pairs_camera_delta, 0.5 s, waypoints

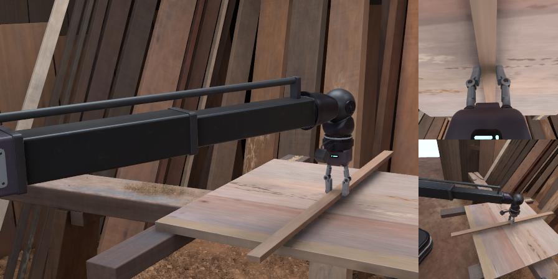R 292 114 1498, 2 98 22, -86 -9 50, 26. Camera 541, -2 -97 -22

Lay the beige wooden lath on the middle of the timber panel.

position x=+0 y=+13 z=+2 grip=-11
